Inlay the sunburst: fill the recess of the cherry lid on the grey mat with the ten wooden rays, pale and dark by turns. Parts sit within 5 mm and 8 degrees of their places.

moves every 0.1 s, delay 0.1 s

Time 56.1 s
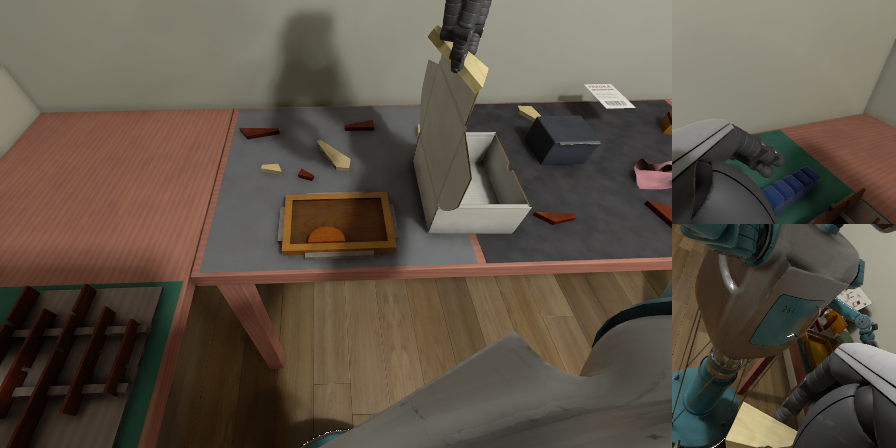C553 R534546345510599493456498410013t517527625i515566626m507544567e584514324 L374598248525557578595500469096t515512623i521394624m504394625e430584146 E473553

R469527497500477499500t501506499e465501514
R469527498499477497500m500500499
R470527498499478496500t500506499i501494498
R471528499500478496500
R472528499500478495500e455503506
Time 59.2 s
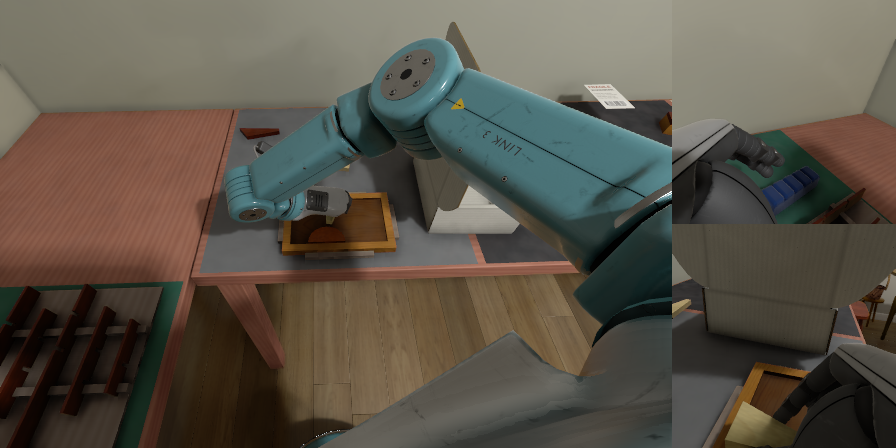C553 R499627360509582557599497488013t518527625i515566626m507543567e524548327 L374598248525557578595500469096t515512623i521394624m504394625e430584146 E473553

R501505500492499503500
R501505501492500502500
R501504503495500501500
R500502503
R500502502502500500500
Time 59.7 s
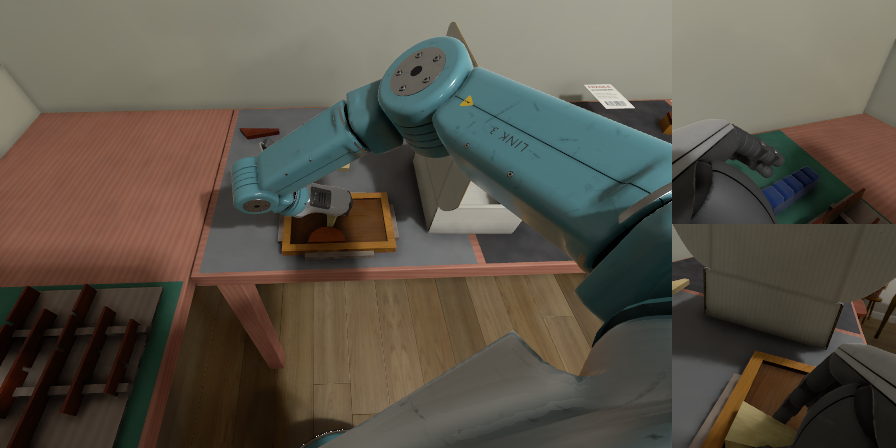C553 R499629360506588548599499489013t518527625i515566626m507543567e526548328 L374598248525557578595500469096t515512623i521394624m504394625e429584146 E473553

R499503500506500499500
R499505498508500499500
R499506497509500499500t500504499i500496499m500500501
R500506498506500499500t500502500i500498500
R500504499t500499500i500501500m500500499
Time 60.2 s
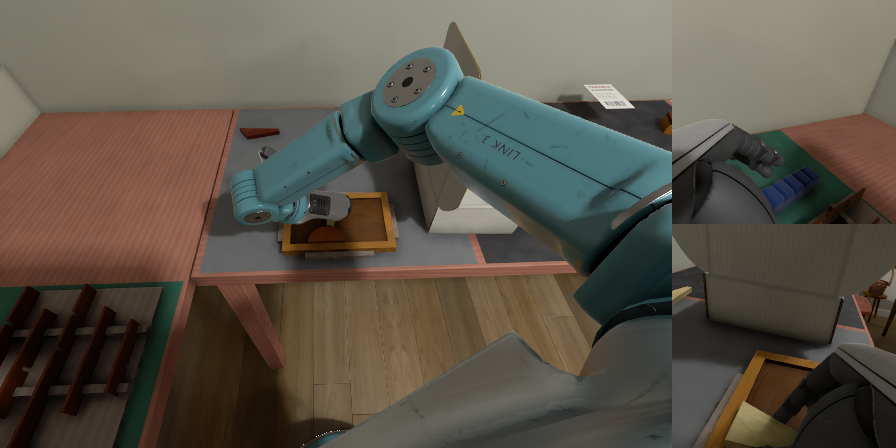C553 R499631360507583556599499489013t518527625i515566626m507543567e524550327 L374598248525557578595500469096t515512623i521394624m504394625e430584146 E473553

Rt500499500m500500499
R501502500500500500500t500498500i500502500
Rt500498500i500503500
Rt500496500i500506500
R500502500t500496500i500506500
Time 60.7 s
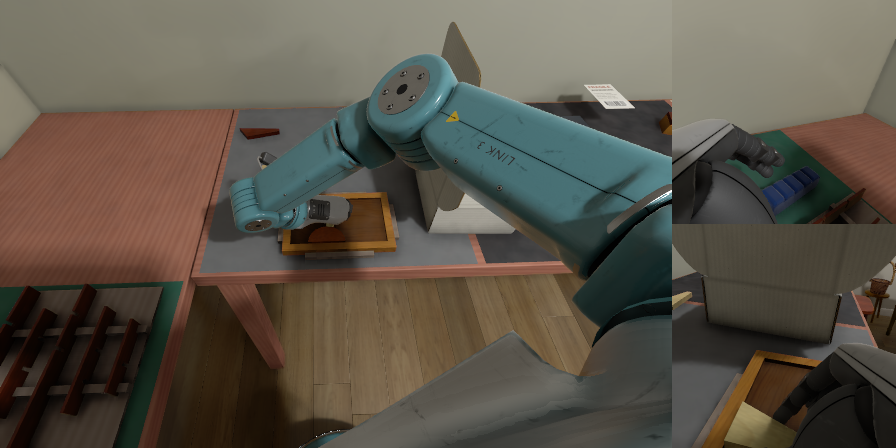C553 R499632360508581558599499489016t518524625i516567625m507543567e524551326 L374598248525557578595500469096t515512623i521394624m504394625e429584147 E473553

Rt500496500i500506501
R500500500
R501497500t499497500
R501492500t499500500i499503500
R500486500t497503499i499497499m499500507
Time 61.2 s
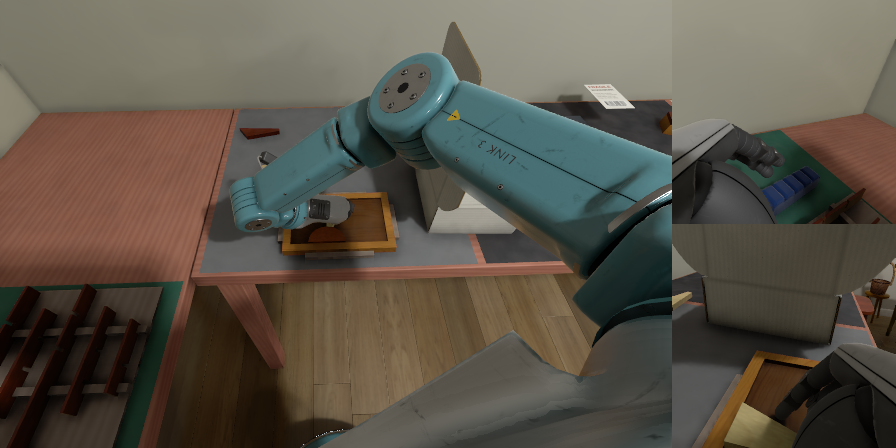C553 R499631360508581558599499489023t518520625i516573626m507543567e524551326 L374598248525557578595500469096t515512623i521394624m504394625e430584146 E473553

R499482497500505500500i500495499
R498480494501511500500t499506499i501492499m500500504
R497479489501516499500t499502500i500497500m500501502
R496478484501519499500t499503500i499498500
R495479481501520500500t500501500i500498500
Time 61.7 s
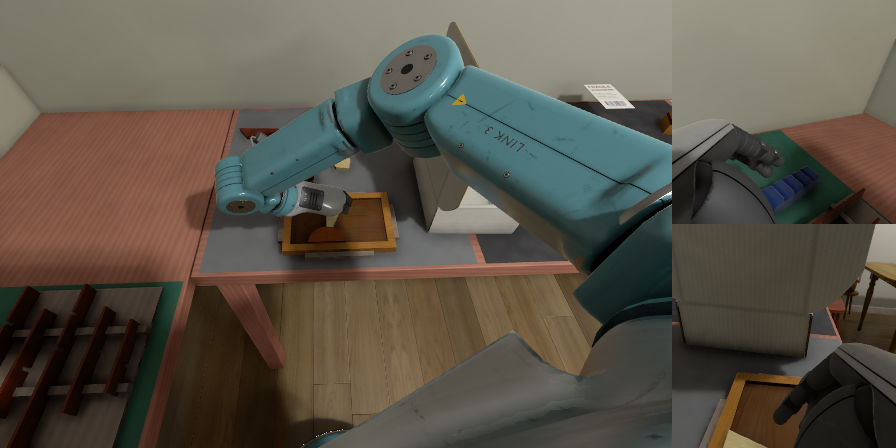C553 R499621357518581557596498472015t515525624i516568625m506543573e523547327 L374598248525557578595500469096t515512623i521394624m504394625e429584146 E473553

R495480480501520500500t500499500i499500500
R496481479501520499500t500500501i500499500
R496482478500520499500t500504499i500495499m500500498
R496483478500520499500t500501500i499500500m500500501e491489496
R496483478500520500500i500501500m500500501e490484497
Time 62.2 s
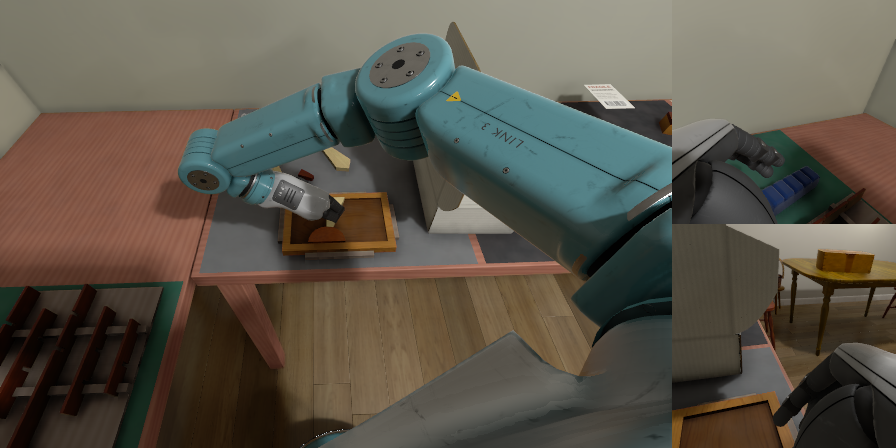C553 R497611345537580547580498440012t515527624i515565625m506544573e519546325 L374598248525557578595500469096t515512623i521394624m504394625e429584146 E473553

R496483478501520500500e492485498
R496483478500520500500e495489499
R496484478500520499500e498488498
R496484478500520499500e501490500
R496484478500520500500
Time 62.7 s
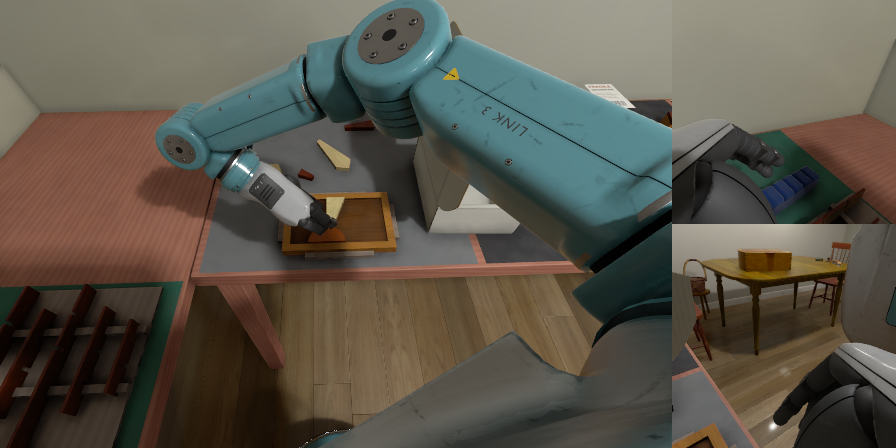C553 R495601332554579530550499414014t515526624i515567625m506544574e516537324 L374598248525557578595500469096t515512623i521394624m504394625e429584146 E473553

R497484478500520500500
R497484478500520500500
R497485477499520500500
R497485477499520500500e513491506
R498486477500520500500e514488506
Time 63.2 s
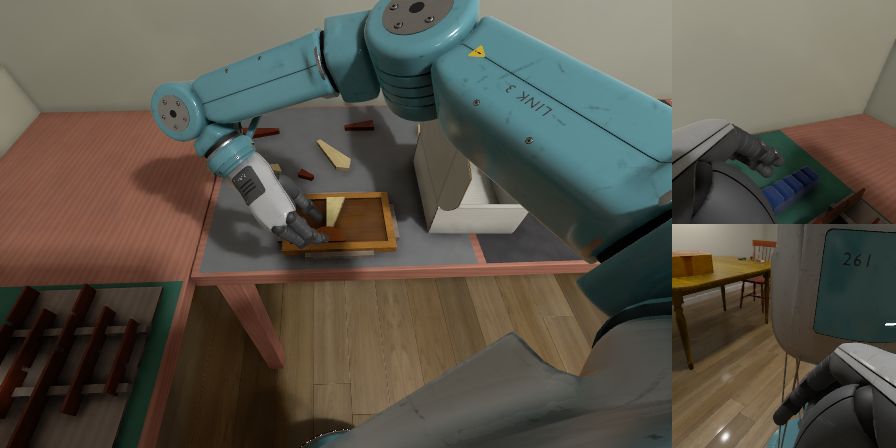C553 R494593320560579511520499402014t515526624i515567625m506544574e521535326 L374598248525557578595500469096t515512623i521394624m504394625e429583146 E473553

R498486477500520500500
R499487476499520500500
R499487476499520500500
R500488475500520500500
R501490474500520500500
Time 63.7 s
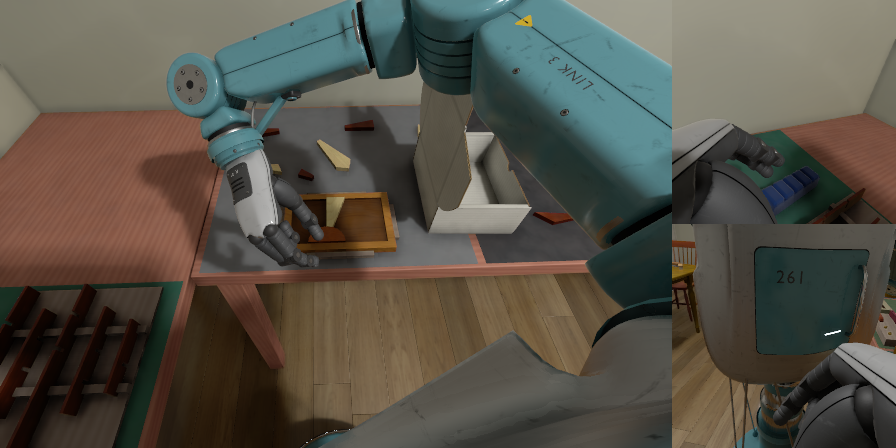C553 R493586307560579490484499401014t515526624i515567625m506544574e530530330 L374598248525557578595500469096t515512623i521394624m504394625e429584146 E473553

R501492474499520500500e528499507
R502493474499520500500e530507507
R504495474499520500500e534512507
R506497474500520500500e534507505
R507501473500520500500e531500502
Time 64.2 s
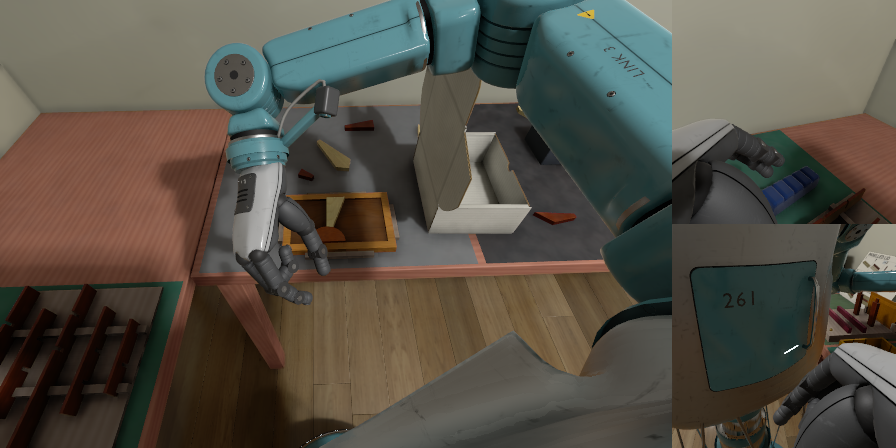C553 R494582292553579469451499413014t515526624i515567625m506544574e545530333 L374598248525557578595500469096t515512623i521394624m504394625e429583146 E473553

R507503474499520500500
R509507474499520500500
R511511476499520500500
R512513479500520500500
R514516481500520499500
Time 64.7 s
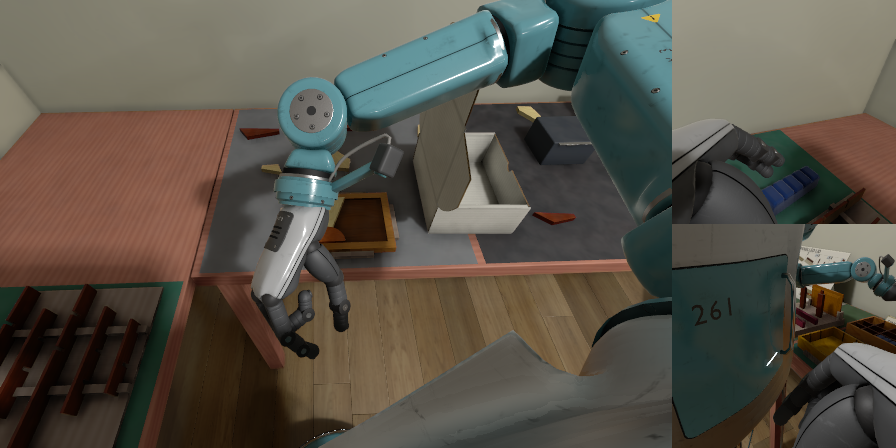C553 R499587277537578450421499439014t515526624i515567625m506544574e565532333 L374598248525557578595500469096t515512623i521394624m504394625e430584146 E473553

R514518482499520500500e533501494
R510513488499514500500e522501495
R504506495500506500500e511501498
Re503500500
R499500500500500500500
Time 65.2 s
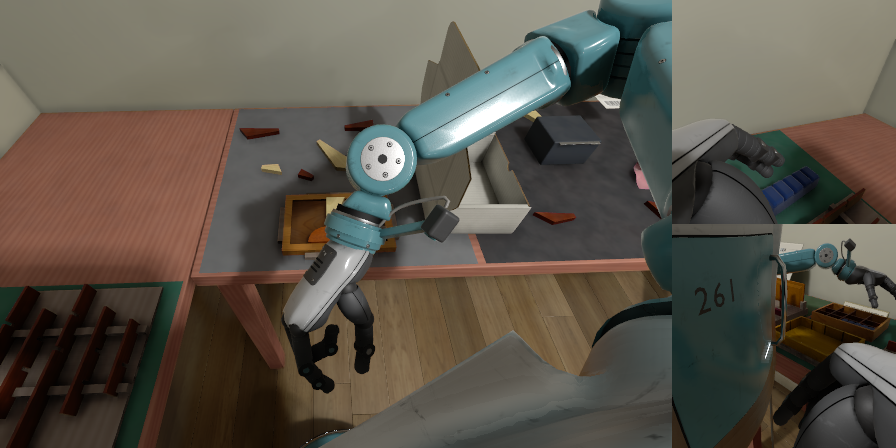C553 R502592271527578444410499456014t515526624i515567625m506544574e574532331 L374598248525557578595500469096t515512623i521394624m504394625e429583146 E473553

hold
R502503499500503500500
R508511495500510500500
R513519491499516500500
R515523490499519500500e530513488
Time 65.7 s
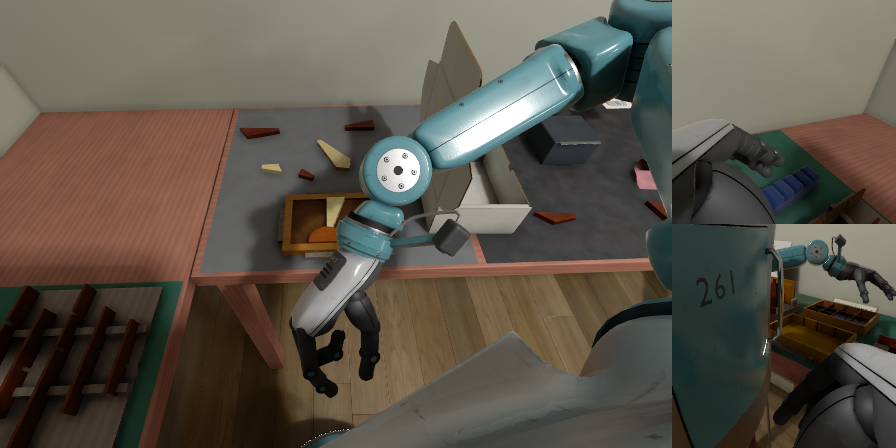C553 R505596269520578440405499468014t515526624i515567625m506544574e580534329 L374598248525557578595500469096t515512623i521394624m504394625e429583146 E473553

R515524492499520500500e535517485
R515525496499520500500e537522480
R514525500498520500500e538522477
R513525507499519500500e538521473
R510524513499519500500e534517473
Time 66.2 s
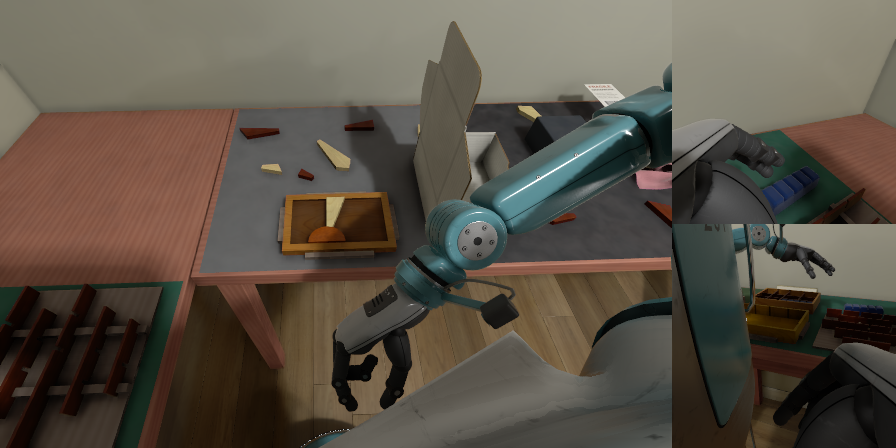C553 R511607267499576435400499500014t515526624i515567625m506544574e596542322 L374598248525557578595500469096t515512623i521394624m504394625e429583146 E473553

R508521519499520500500e528512474
R506518523499520500500e523507477
R504514526499520500500
R502512527498519501500
R501510528498519501500
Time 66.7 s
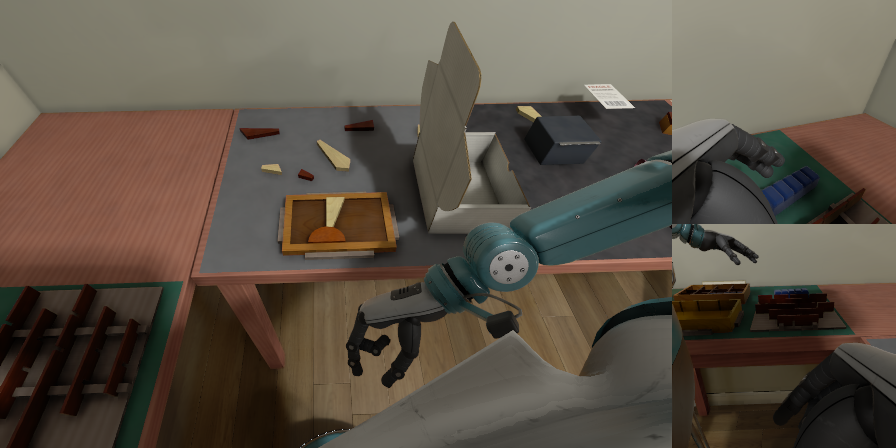C553 R513617278476574438406499535014t515526624i515567625m506544574e609548309 L374598248525557578595500469096t515512623i521394624m504394625e429584146 E473553

R500508527498519501500
R500505523499517501500
R500504519499515500500
R499504519499514500500
R499503519499513501500
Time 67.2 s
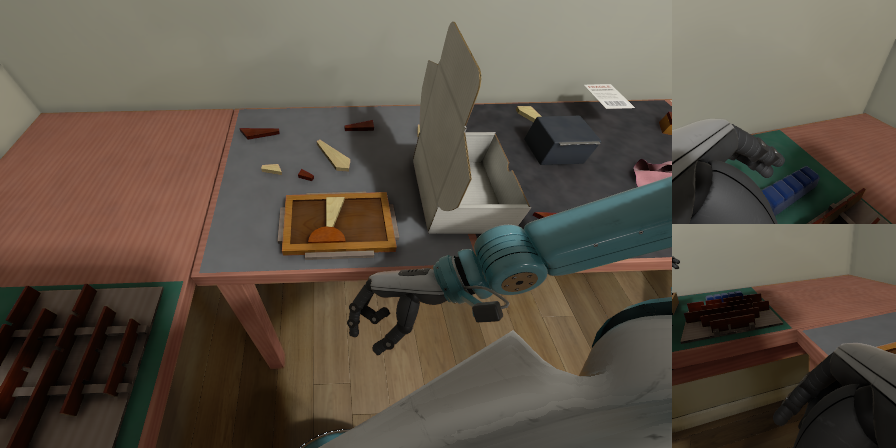C553 R512620291457572446421499561014t515526624i515567625m506544574e614550303 L374598248525557578595500469096t515512623i521394624m504394625e429584146 E473553

R499502519499513501500
R498502520499514501500
R497503523499517502500
R497503526499519502500
R497502528499520502500
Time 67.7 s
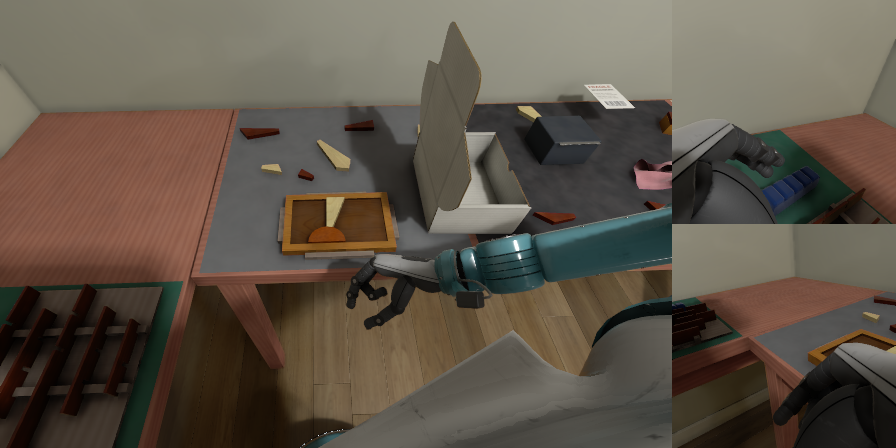C553 R511622302442570457440499580014t515526624i515567625m506544574e617556297 L374598248525557578595500469096t515512623i521394624m504394625e429584146 E473553

R496501528499521503500e500520486
R495501527499521503500e499523486
R495500527499520503500
R495501526499520503500
R495501526500520503500
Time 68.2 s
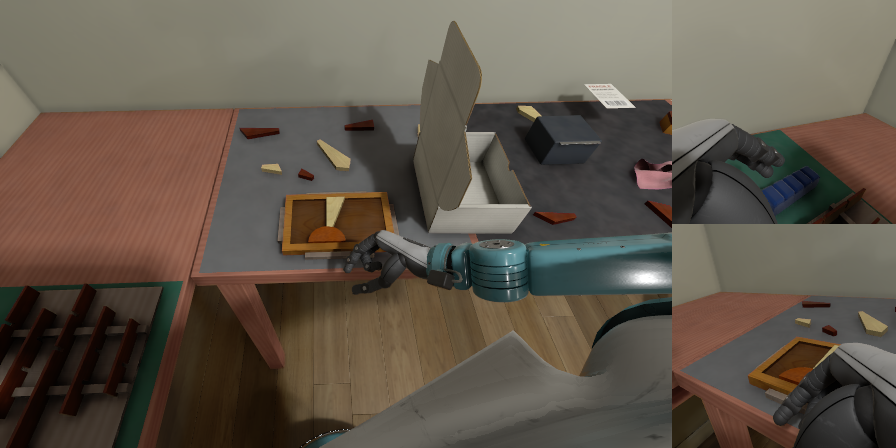C553 R508622317428566480472499596014t515526624i515567625m506544574e617566290 L374598248525557578595500469096t515512623i521394624m504394625e430583146 E473553

R495501526500520502500
R494500527500520502500
R494500526500520503500
R494500526500520503500e478531489
R494500526501520502500
